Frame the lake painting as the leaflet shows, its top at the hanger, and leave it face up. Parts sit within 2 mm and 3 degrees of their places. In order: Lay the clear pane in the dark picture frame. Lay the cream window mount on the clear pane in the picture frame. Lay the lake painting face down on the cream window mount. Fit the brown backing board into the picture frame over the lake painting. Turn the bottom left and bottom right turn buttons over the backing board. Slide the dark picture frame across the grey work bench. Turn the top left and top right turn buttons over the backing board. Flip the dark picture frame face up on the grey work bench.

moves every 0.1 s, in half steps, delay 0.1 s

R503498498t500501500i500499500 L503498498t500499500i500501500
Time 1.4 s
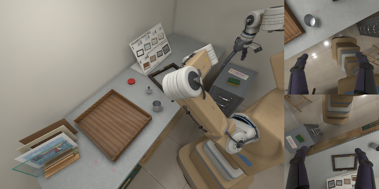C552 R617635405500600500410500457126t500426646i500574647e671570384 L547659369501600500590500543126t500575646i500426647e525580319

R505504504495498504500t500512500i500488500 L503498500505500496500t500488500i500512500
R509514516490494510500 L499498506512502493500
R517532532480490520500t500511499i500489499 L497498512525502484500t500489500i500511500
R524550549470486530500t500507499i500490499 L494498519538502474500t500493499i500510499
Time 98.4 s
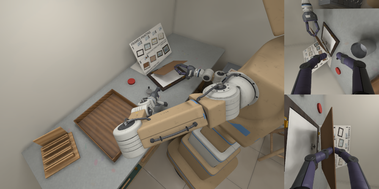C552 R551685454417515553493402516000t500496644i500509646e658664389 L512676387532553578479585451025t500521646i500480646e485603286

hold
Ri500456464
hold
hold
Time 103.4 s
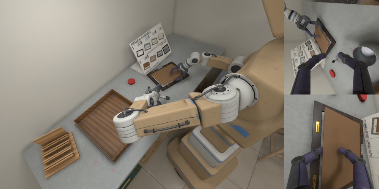C552 R548709456446584510450459577040t500470644i500527647e635649413 L515685398525566571485575435033t500525646i500476646e482608303

R512498483t500499502 L543538585472470506500
R514490482e512508499 L549534583475468506500e547518647
R514476485e511506502 L553530585480468507500e565516644
R522464493504494502500t500499501 L559528586482466506500e584518640
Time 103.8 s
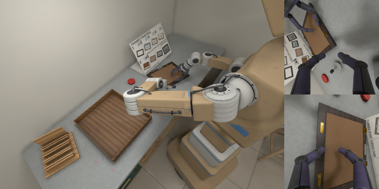C552 R550708453447585508450461577037t500472646i500527647e637651412 L523695416510580559498560420033t500525646i500476646e488614332

R540460500512482506500t500501500 L564522579485466506500
R556462511521472502500 L565516571488468507500
R563470521528462494500 L564514559489470506500
R560486523529458486500 L551510542491476504500
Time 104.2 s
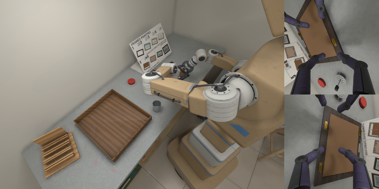C552 R558701453445583509443454568038t500472647i500527647e643655410 L535700434494586550516551415033t500525646i500476646e506618358

R555506524529462479500 L533506525495486504500
R545514517526474478500 L517502510497492502500
R528510504520486483500
R513504498512494489500
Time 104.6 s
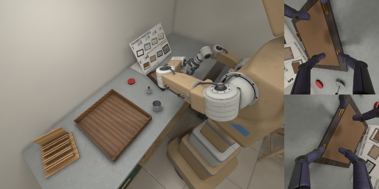C552 R569702459453587514422451540038t500472647i500527647e649655415 L543702441486588545525547415033t500525646i500476646e521620368

R506500498505498494500
R502498499
hold
hold
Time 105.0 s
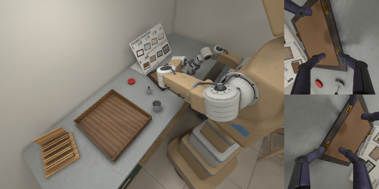C552 R571703459457589518419454535038t500472647i500527647e651655416 L543702441486588545525547415033t500525646i500476646e521620368

hold
R500496497
hold
R500496497
R499496496
hold
R500496497
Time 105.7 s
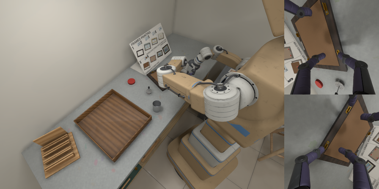C552 R571703459457589517419454535038t500472647i500527647e650655415 L543702441486588545525547415033t500525646i500476646e521620368

hold
R500498500t500502499i500498499 L499498498
R498504501t500506498i500493498 L497506500502500499500
R498512501503500500500t500501500i500499500 L496514501
R498520501t500504499i500495499 L496520501
R500524503t500499501i500502501 L498522501
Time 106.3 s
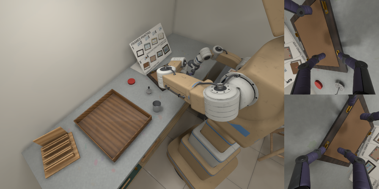C552 R571704459457588518419453535030t500476645i500523646e651655416 L542704441486588545526547416033t500525646i500476646e521621368

R497516510 L496516508
R492504513 L492504513
R489498516 L492498516
R488496517 L488496517
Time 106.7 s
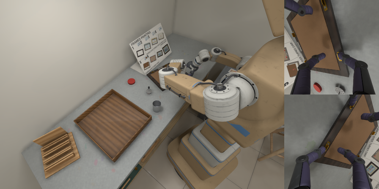C552 R570708461457588518419453535032t500475646i500524646e651654418 L541708443486588545526547416033t500525646i500476646e524623368

R486496515 L486496515e513490510
R484496512 L484496512
R485496506 L485496506
R487496502 L484498502
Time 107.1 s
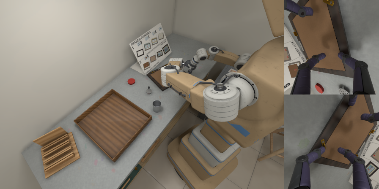C552 R567708465457588518419453535033t500475646i500524647e648652421 L538708447487588545526547416033t500525646i500476646e526621370

hold
R496496498t500501499 L495496496t500499500
hold
hold
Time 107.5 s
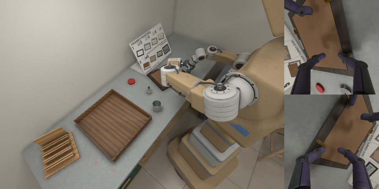C552 R565708466457588518419453535033t500475646i500524647e646651422 L536708447486588545526547416033t500525646i500476646e525621370

L500498497
hold
hold
R500496497
R498496497 L498496497
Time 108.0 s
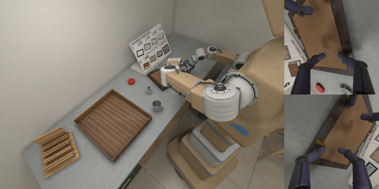C552 R564708466457588518419453535033t500475646i500524647e646650422 L536708447486588545526547416032t500524646i500476646e525621370

R495496496 Lt500501500
R493496498t500500501 L496496498
R498494501 L499496498
R504488502 L503492500
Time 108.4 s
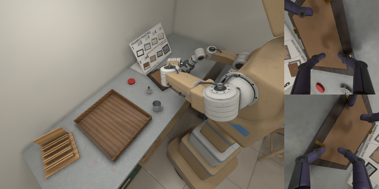C552 R564708465457588518419453535033t500475646i500524647e646650422 L535708448486588545526547416033t500525646i500476646e525621370

R508474504501502502500t500501500 L504480502
R515466506501504502500 L500470500
R543476521503514508500 L481474484503504500500
R569492533507522512500 L461482464508506501500
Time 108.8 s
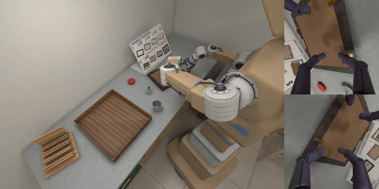C552 R565704467456588520420452535032t500475646i500524647e646651422 L535705448486588545526547416033t500525646i500476646e524620370

R579502536508526514500 L440492450511508502500
R572502533508524511500 L430500443511510502500e411494434
R542500519505514506500 L431504444511510502500e424492434
R515498506 L441502451511508502500
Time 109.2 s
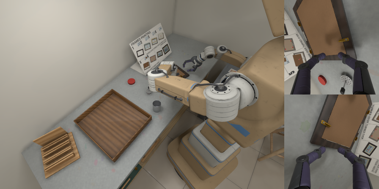C552 R580703475453583531431444546032t500475646i500524647e661656419 L524703439488585552520553418033t500525646i500476646e507619359

R503498500 L465502469
hold
L499498498500502500500
R503498498
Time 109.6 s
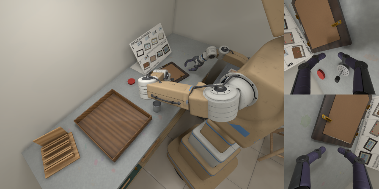C552 R581704476453582533433443547032t500475646i500524647e662657418 L516704433489582556517558420033t500525646i500476646e499618350

hold
hold
L525494514497496500500
L549492533493494498500
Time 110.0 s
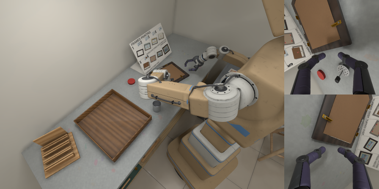C552 R582704476453582533433443547032t500475646i500524647e663657418 L516704433489582556516557420033t500525646i500476646e499618350

L571492549489490498500
L583492558487488500500e599498583
L578496552487490500500
L561502539489492498500
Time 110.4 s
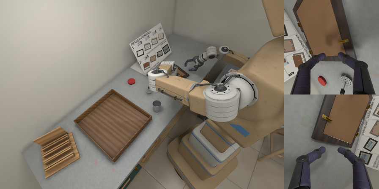C552 R582704476453582533433443547032t500475646i500524647e663657418 L529703443487586550522551417033t500525646i500476646e513619364

L537516520
L510524503
L494518495
L488506491
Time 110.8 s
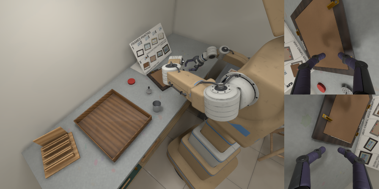C552 R582704476453582533433443547032t500475646i500524647e663657418 L537708448486589544526546415033t500525646i500476646e527621371

L490498493
L492498493
hold
L496496495
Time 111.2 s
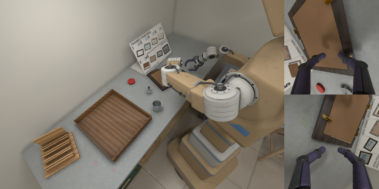C552 R582704476453582533433443547032t500475646i500524647e663657418 L536708448486588545525547415033t500525646i500476646e526621370

L498496497
hold
hold
L499496496
L496496495
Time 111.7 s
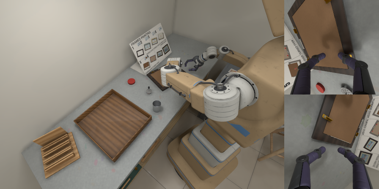C552 R582704476453582533433443547032t500475646i500524647e663657418 L535708448486588545525547415033t500525646i500476646e525621370

hold
hold
hold
L502496499
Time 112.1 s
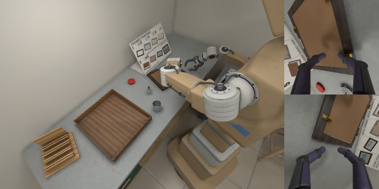C552 R582704476453582533433443547032t500475646i500524647e663657418 L535708448486588545525547415033t500525646i500476646e525621370

L504490499
L506478501
L499470498
L478474484506502501500
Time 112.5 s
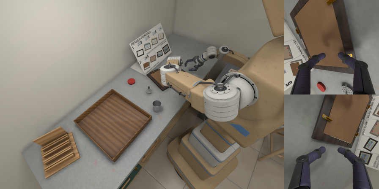C552 R582704476453582533433443547032t500475646i500524647e663657418 L536705448486588545525547416033t500525646i500476646e525620370

L457484462508506501500e429490465
L438494447510510503500
L430500443511510502500
L437504445511508502500
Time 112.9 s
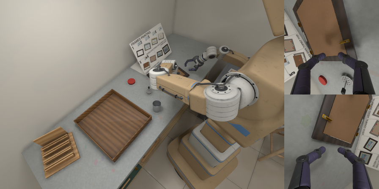C552 R582704476453582533433443547032t500475646i500524647e663657418 L525703440487585551520553417033t500525646i500476646e511618363

L448502454511508502500
L470500473
hold
L499498498
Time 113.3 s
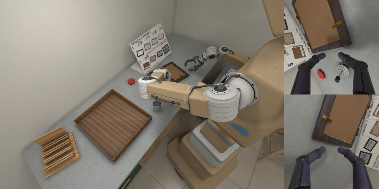C552 R581704476453582533433443547032t500475646i500524647e663657418 L516704433488582556516558420033t500525646i500476646e499619350

hold
hold
hold
R499508498 L503506500500502500500
R498518497 L503518500
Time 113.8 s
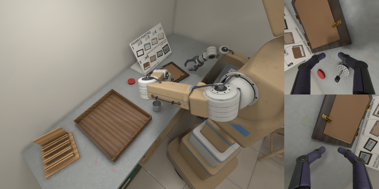C552 R581704476453582533433443547032t500475646i500524647e663657418 L516704433488582556516558420033t500525646i500476646e499619350

R498528497 L503528500
R499532496 L504532499e517514512
R495524494501500502500 L508524501e518510514
R491512492 L514510505e517510512
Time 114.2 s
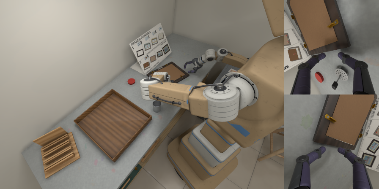C552 R581710475453582533433443547032t500475646i500524647e663657418 L517710433489582556516557420033t500525646i500476646e501621351

R486502488 L515502506
R489498488 L516500505
R493496488 L517496502
R498496487498498501500 L523496498
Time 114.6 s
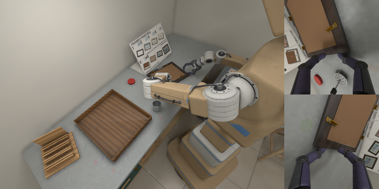C552 R579712474453582533433442547033t500475646i500524647e662657418 L518712435488582556515557419033t500525646i500476646e504623353

R508496481498496501500t500500499 L536496485500496497500t500499500
R517498475497492500500 L551496475499492496500
R523498473497490500500t500502499 L557496470499492496500
R523498473497492500500 L557498470500492497500
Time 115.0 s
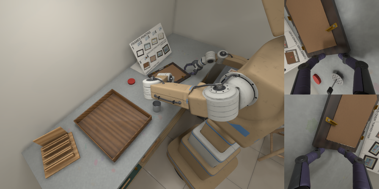C552 R582712472453583532431443545035t500473646i500524647e665658417 L523712431486583555517556419034t500526646i500476646e504624352

R523498473498492501500 L556498471500492497500t500498500e515514506
R523498473498492501500t500504500 L557498470499492496500t500498500e516514508
R524498472496492501500 L559498469499490496500t500497500e519518506
R523498473496492501500t500504500 L557498470499490496500
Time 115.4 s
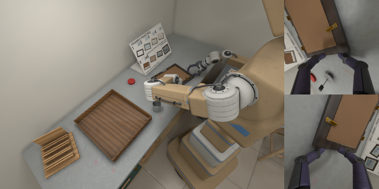C552 R589712468453583528427445540035t500473646i500524647e671659414 L533712423483584552522555419033t500526646i500476646e506627352

R523498473497492500500t500504500 L559498471499492496500
R521498472497492500500t500505499 L556498471499492496500
R523498470496492501500 L556496471499490496500
R523498470496490501500t500505499 L557496470499490496500
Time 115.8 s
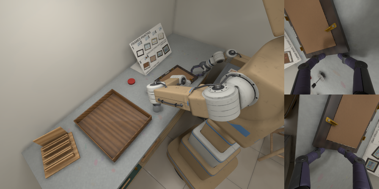C552 R595712465453584525424446537034t500474647i500524647e675659413 L541712417481585550527553420032t500525646i500476646e509631352

R521498472497490500500 L557498473501490494500e535530504
R521498472497492500500t500505499 L557498473502490496500e538532501
R520500470496492501500t500506499 L556496471500490497500e544538495
R520500470496492501500 L556496471499490496500
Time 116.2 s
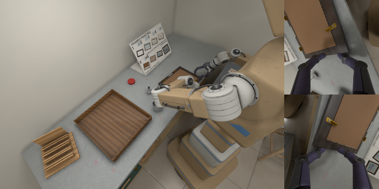C552 R602712461452585521421448532034t500474646i500524647e681659411 L552712409478585547532552421032t500524646i500476646e518640350

R520498470497492500500t500506499 L554496472501490494500
R520498470497492500500 L554496472502488496500t500499500e555552469
R517498472496492501500 L547496475500490497500
R512500476496494501500t500506498 L537496480500492497500
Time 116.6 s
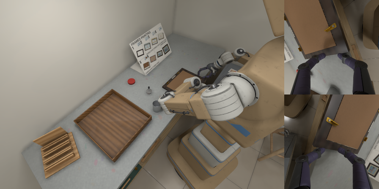C552 R608712457453586518418449528034t500474646i500524647e684659410 L560712404477586545537550422032t500524646i500476646e525648346

R509498488 L518494484t500500501
R506494501t500506498 L502492486e496510478
R500480510 L490478493
R494464515 L481464502
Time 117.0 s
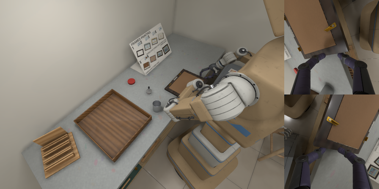C552 R610712456452586516418450526031t500477645i500524647e686658411 L564712400476587544540550423032t500524647i500476646e530654340

R478454517t500498501e485480551 L476454515t500501499e523522463
R460454517500502500500t500496501e481472564 L471454531503502500500e517514480
R434468519500504500500t500495501e459476558 L462468553503506500500e488490517
R413486520498506501500t500497501 L457486569504510502500e449460555
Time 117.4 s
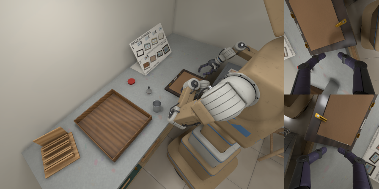C552 R606704460452586516418449527030t500478645i500524647e683655420 L559704403477587544540550423033t500525646i500476646e535658333

R400494522500506503500 L450494580502512503500e430438570
R400496520501506502500 L450496580503514500500e435432563
R400494520502508503500 L450494580503514500500e446434555
R402494518502508503500 L450496577502512499500e463442545
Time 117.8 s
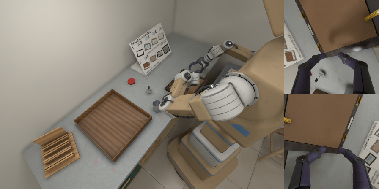C552 R585702465452586518420449531033t500475646i500524647e667652426 L549702420480586547533551421033t500525646i500476646e523648345

R400494520502506503500 L451494581503514500500e475446543
R406496520504506502500 L453494577503514500500e487454540
R418496516503506500500 L459496568503512500500e497462537
R435494513501506502500 L468496551502508499500
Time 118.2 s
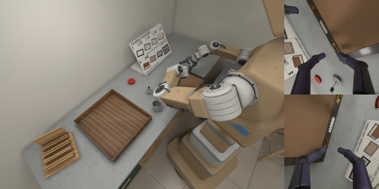C552 R562702470452585521422448534033t500475646i500524647e646645430 L538702439484585550524552418033t500525646i500476646e518635356

R465496506 L483496528502504499500
R487496500 L494494509
hold
hold
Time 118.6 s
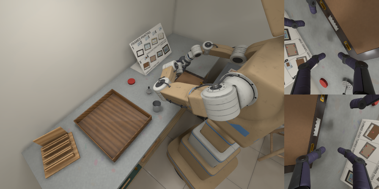C552 R555702472452585522423447536033t500475646i500524647e642642430 L534702445486585551522553418033t500525646i500476646e519633358

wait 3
R503496498
hold
R503498498
hold
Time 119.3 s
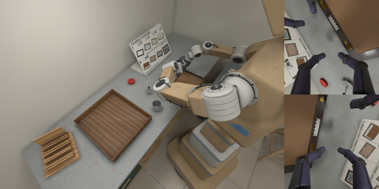C552 R555702472452585522423447536033t500475646i500524647e642642430 L534702445486585551522553418033t500525646i500476646e518633358

hold
hold
R503504498 L502506499502502499500
R504512499 L503514500
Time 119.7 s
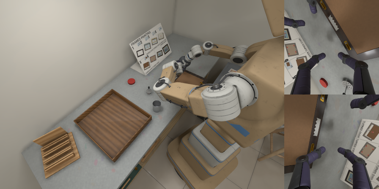C552 R555702472452585522423447536033t500475646i500524647e642642430 L534702445486585551522553418033t500525646i500476646e518633358

R506520498 L502522499
R506522495503502500500 L505524496
R509514488 L510514490
R512504483500500500500 L515504484
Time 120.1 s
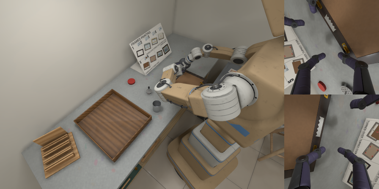C552 R556707471452585523423447536033t500475646i500524647e642643429 L535708445487585551522553418033t500525646i500476646e520634358

R514498482 L516498481
R517500482t500499500 L516498481
R521498484 L519498486
R520498487t500498500 L522498489t500501501
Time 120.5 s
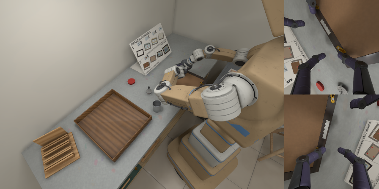C552 R559708468452585523423447536031t500476646i500524647e646646428 L538708442487585551522553418032t500525646i500476646e519636356

R517498492 L521498494
R515498496t500498500 L516498498
R509498498 L509498498
Rt500498500
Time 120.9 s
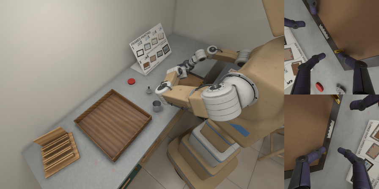C552 R563708467452585523423447536032t500475646i500524647e650649427 L542708441487585551522553418033t500525646i500476646e521637356

R503496498t500498501 L503496498
hold
hold
R500498497
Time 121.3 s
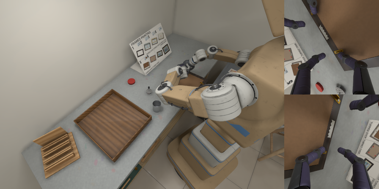C552 R563708467452585523423447536034t500474646i500524647e650649427 L542708441487585551522553418033t500525646i500476646e521638356

hold
Rt500501500
R502496499
R504496499 Lt500500499
R507496500 L504496499
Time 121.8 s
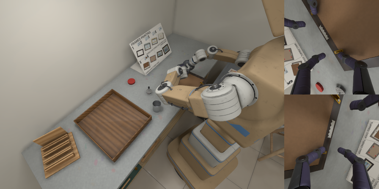C552 R563708467452585523423447536033t500474647i500524647e650649427 L542708441487585551522553418033t500525646i500476646e521638356

R508498501
Rt500500499
R504498499 L502498499
hold
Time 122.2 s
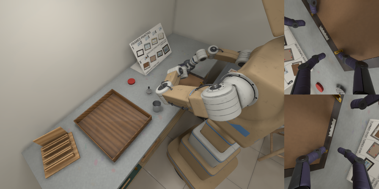C552 R564708468452585523423447536032t500475646i500524647e651649427 L543708441487585551522553418033t500525646i500476646e521638356

hold
Lt500499501
hold
Rt500499501 L503496500
